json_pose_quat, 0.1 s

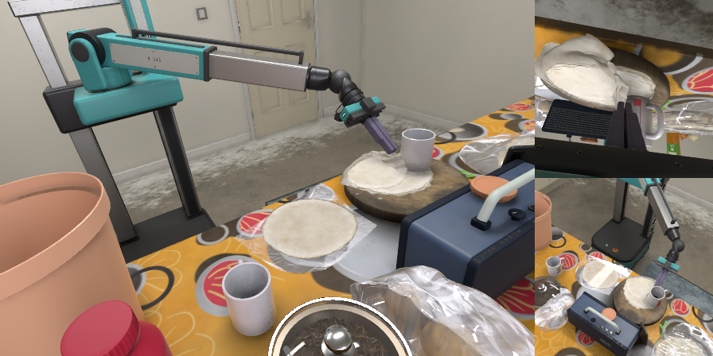R 746 636 827, 81 2 -59, -3 100 0, 1. Camera 1330 -21 1246, -79 35 -50, 47 87 -12
{"arm": {"position": [0.746, 0.636, 0.827], "rotation": [0.451, -0.013, 0.892, 0.006], "gripper": 0.001}}

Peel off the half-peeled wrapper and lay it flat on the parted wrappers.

{"arm": {"position": [0.744, 0.639, 0.826]}}
